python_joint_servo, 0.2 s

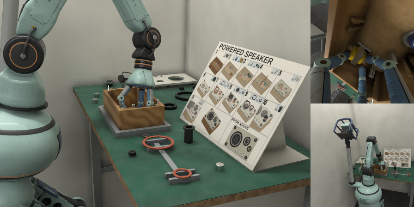R joints 8 16 128 -27 41 13, 286 -125 48, -23 -29 -93, 97 0 -24, 38, tips 0 -43 147, 16 10 147, -16 10 147. Torso joints 209. Base. Camera -62 -1243 481, 33 89 -32, 94 -34 0
arm.servo_j([0.140, 0.271, 2.229, -0.467, 0.723, 0.219])
arm.gripper.move(0.038)
arm.move_thumb(0.000, -0.043, 0.147)
arm.move_index(0.016, 0.010, 0.147)
arm.move_middle(-0.016, 0.010, 0.147)
torso.move(0.209)
base.move(0.000, 0.000, 0.000)

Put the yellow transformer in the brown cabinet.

arm.servo_j([0.142, 0.173, 2.211, -0.405, 0.827, 0.137])
arm.gripper.move(0.034)
arm.move_thumb(0.000, -0.041, 0.146)
arm.move_index(0.013, 0.008, 0.145)
arm.move_middle(-0.013, 0.008, 0.145)
